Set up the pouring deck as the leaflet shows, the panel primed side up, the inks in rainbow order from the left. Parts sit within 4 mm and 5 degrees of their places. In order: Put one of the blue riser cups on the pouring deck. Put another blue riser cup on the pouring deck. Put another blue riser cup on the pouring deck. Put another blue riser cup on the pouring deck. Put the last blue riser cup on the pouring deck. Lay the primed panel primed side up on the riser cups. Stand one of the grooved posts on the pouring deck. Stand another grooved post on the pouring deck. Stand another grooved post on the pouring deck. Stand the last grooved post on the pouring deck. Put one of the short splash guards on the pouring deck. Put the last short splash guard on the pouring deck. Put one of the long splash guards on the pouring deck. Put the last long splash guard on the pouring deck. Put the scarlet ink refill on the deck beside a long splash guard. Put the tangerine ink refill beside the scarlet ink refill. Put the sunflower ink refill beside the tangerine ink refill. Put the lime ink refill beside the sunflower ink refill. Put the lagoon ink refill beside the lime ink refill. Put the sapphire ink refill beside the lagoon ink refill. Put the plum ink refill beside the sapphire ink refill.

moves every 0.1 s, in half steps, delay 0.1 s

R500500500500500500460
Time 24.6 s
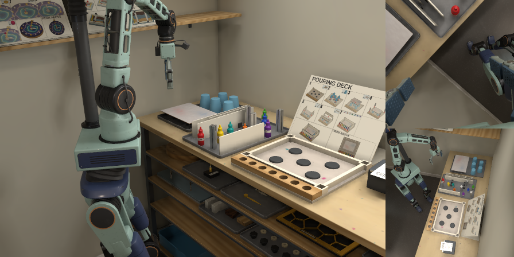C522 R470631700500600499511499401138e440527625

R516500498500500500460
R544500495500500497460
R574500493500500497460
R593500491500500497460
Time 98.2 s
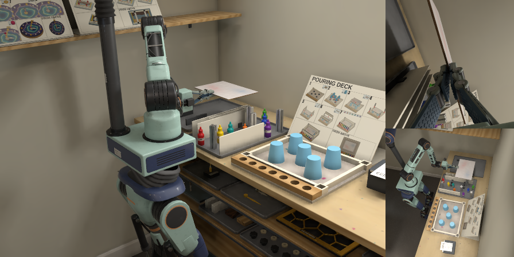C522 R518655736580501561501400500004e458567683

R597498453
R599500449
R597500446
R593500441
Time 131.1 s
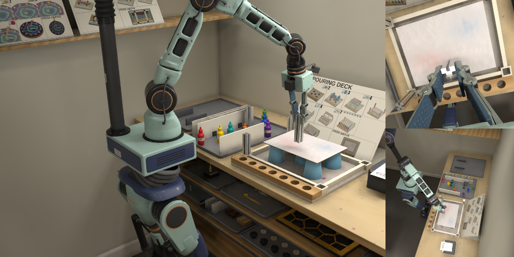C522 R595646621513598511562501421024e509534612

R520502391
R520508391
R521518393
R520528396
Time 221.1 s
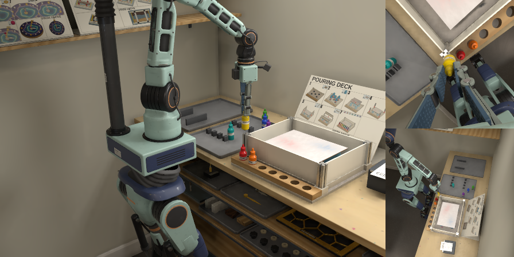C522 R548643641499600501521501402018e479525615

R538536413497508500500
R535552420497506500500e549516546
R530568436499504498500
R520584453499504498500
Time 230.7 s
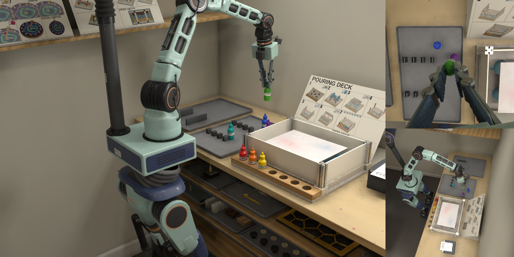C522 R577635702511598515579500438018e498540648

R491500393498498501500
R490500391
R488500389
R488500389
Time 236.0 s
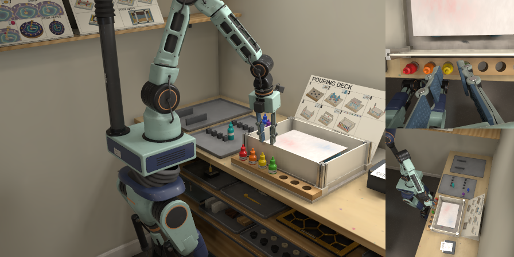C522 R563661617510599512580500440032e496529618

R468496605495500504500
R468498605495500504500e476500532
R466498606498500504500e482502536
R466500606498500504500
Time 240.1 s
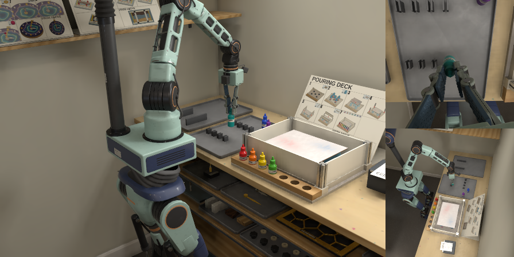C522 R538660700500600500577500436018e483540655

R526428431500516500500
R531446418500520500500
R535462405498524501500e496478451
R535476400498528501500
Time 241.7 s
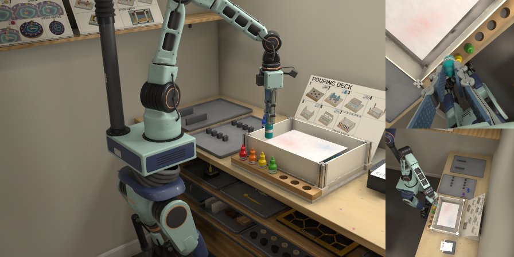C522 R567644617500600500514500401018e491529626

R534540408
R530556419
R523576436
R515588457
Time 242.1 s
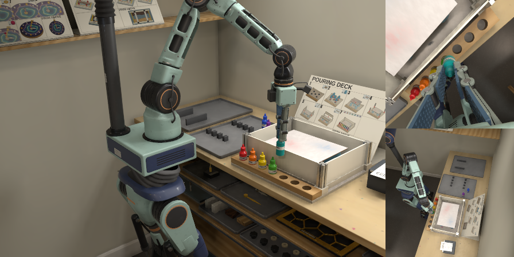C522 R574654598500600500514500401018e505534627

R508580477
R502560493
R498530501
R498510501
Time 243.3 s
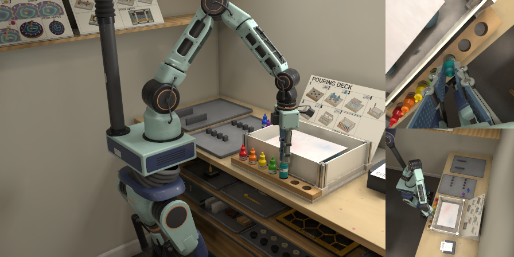C522 R576671594500600500514500401018e519542627

R500512500
R500510500
R500510500
R500510500
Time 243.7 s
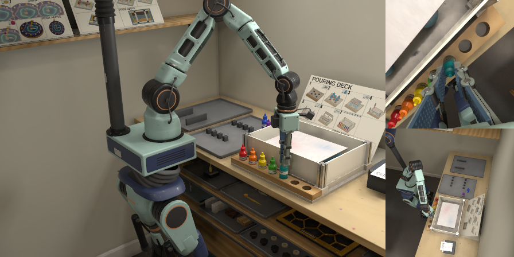C522 R576674594500600500514500401018e520543627

R500512500
R500512500
R500510500e508508507
R500510500
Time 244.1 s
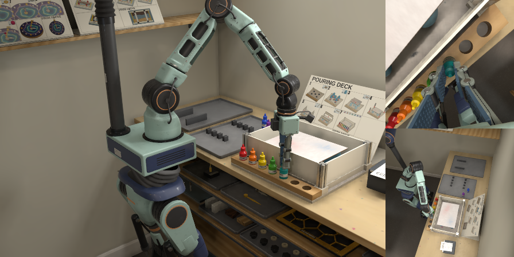C522 R576676594500600500514500401018e522544627

R500510500
R500506500
R500500500
hold
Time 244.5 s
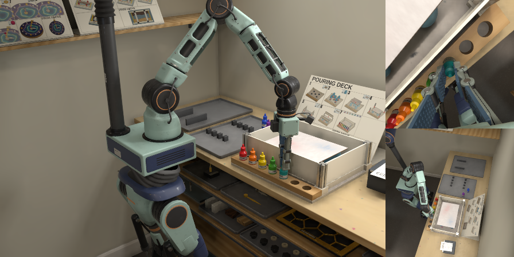C522 R576677594500600500514500401018e523545628

hold
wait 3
R502500499500500500514
hold
R500500500
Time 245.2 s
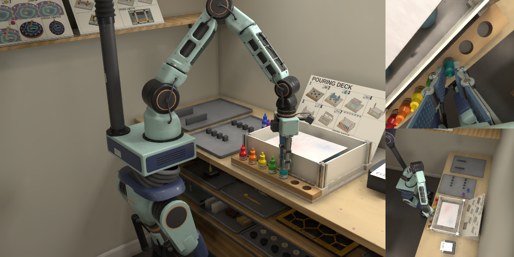C522 R576677594500600500514500401018e523545628

hold
hold
hold
R500490500
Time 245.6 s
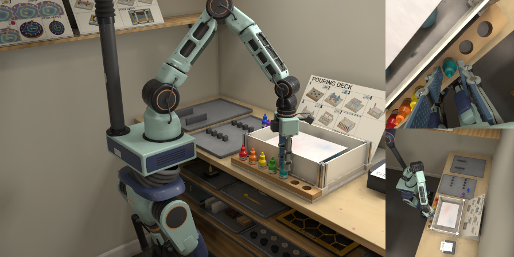C522 R576677594500600500514500401032e523545628

R500466500
R500444507
R501432529
R500436554
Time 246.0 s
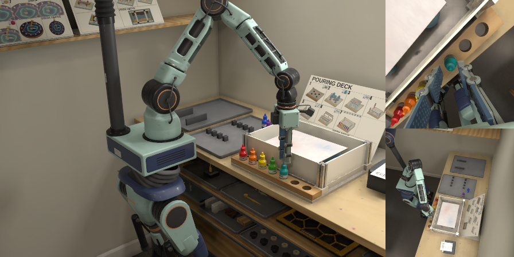C522 R576669595501600500514500401032e519542628

R499460580
R502480598
R504490606
R504494606e479506543
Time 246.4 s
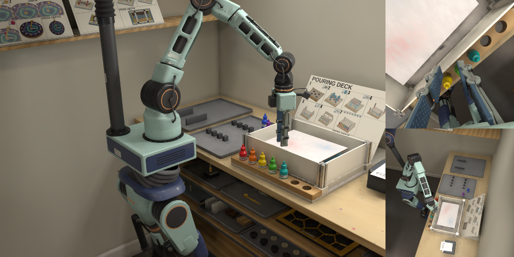C522 R576660613501600499514499401032e509538633

R502498605e483510545
R503500602
R502500605
R501500603
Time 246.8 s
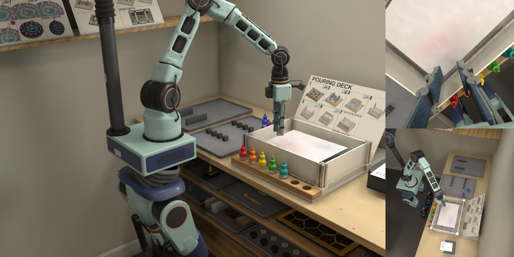C522 R577660636500600499513499401032e505540642

R501500603
R502500605503500500500
R504500606
R503502602
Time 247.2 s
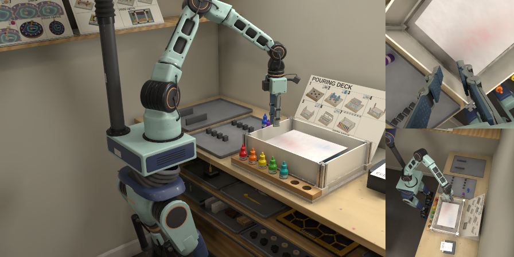C522 R578660659500600499513499401032e503543651

R502502600e494530546
R502500605
R502500608
R502500605502502499500
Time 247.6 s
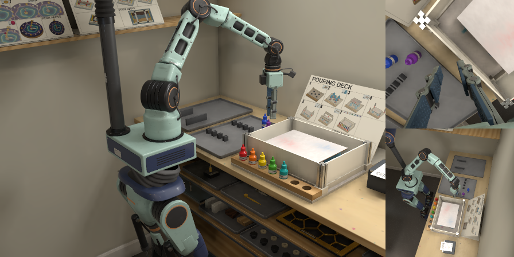C522 R578660682500600499513499401032e502550660

R503502602
R505504601
R503506602
R501512603
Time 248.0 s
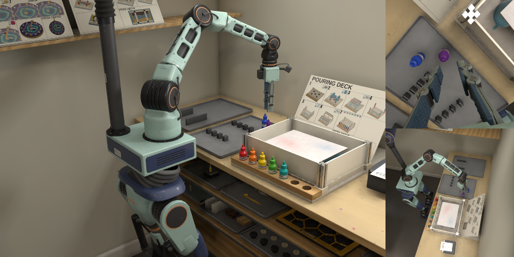C522 R579660704500600499512499401032e503559669

R503522599
R503532582
R502540550503500500500
R501536522
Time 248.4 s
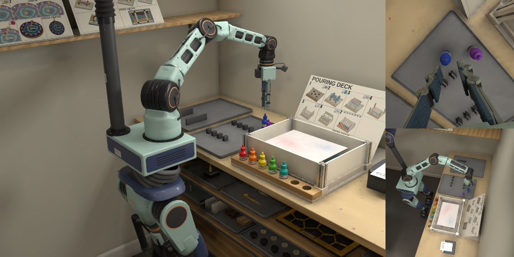C522 R579666724500600499513499401032e508573677

R502520506
hold
hold
R500500500
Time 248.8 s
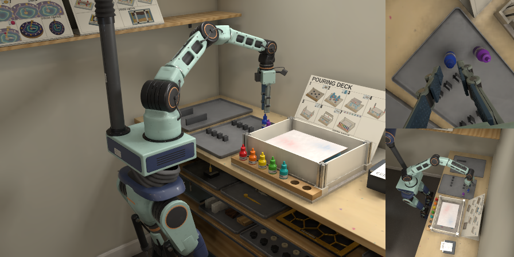C522 R580670725500600500512500401032e509576678

R500508500
R499526498
R499542496
R500546497e499522513
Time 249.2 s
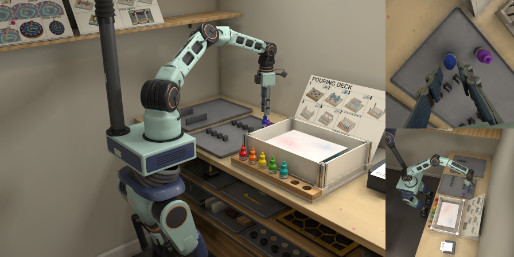C522 R579673725500600500513500401032e509577678

R500536500e500520510
R500518500
R500504500
R500500500
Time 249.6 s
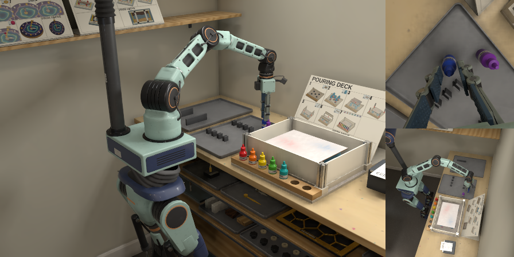C522 R579680725500600500513500401032e509580680

hold
hold
R500500500500500500478
hold
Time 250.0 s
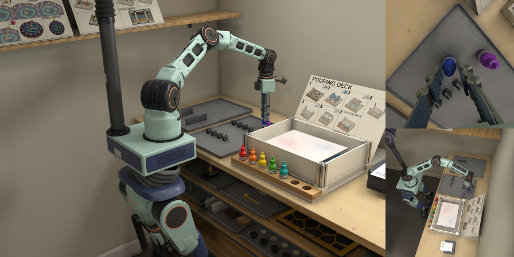C522 R579680725500600500513500401032e509580680

hold
hold
R500498500
R500476500
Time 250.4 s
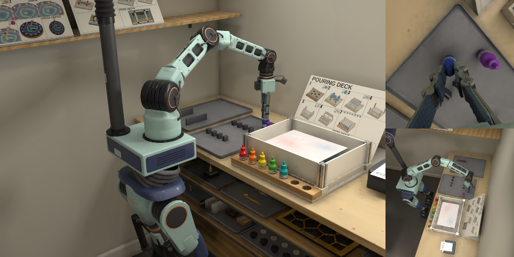C522 R579680725500600500513500401018e509580680

R500450500
R498422494
R496404488
R490400473
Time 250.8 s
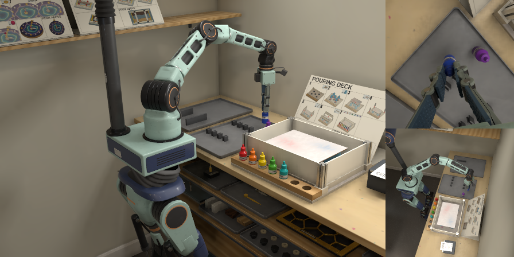C522 R579667724500600501513500401018e508575678

R482404456
R474422435e459428468
R469438421
R465458412
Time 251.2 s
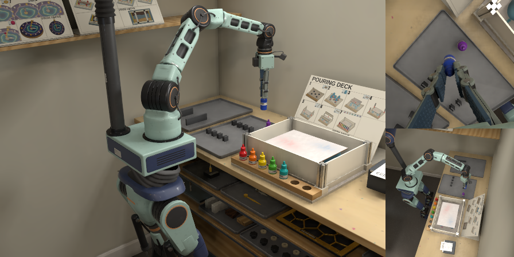C522 R575648713501600501512501401018e501560671

R463474403
R460486398
R461494400
R464500397
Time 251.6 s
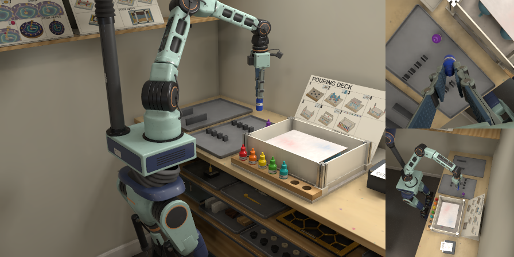C522 R567643692500600501512501401018e491545659

R469500396
R476500396e477466445
R482500394
R488500392
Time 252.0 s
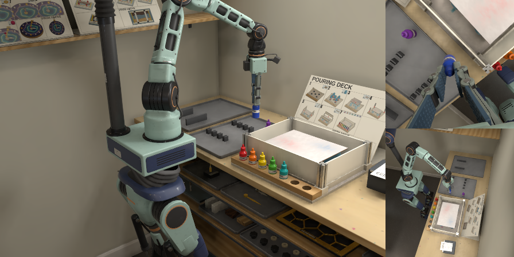C522 R560643669500600501513501401018e485535645

R495500392497498500500
R504500393
R511500393
R519500397
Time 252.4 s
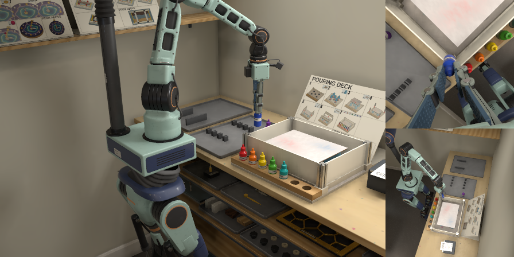C522 R559643646500600501514501401018e484529632

R526500397
R533500396
R539500397e538510507
R542502402
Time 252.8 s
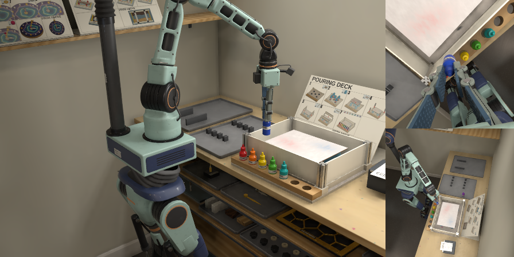C522 R565643623500600501514501401018e488529627

R544504401
R545512402
R546522404
R542538412499498498500
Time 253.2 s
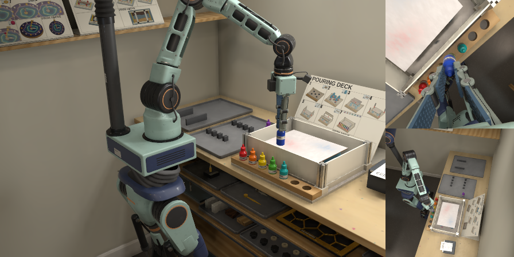C522 R575645602500600501514501401018e500533628

R537554418
R530574436499500498500
R521586457
R512582476e553538498
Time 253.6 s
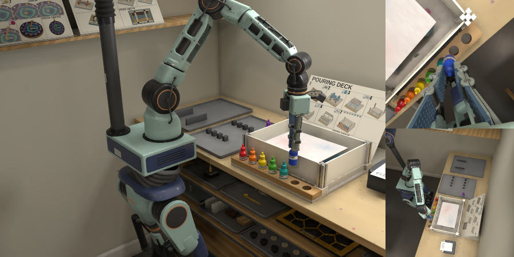C522 R582658586499600501514501401018e517541625

R504564492
R500538500
hold
R498500501
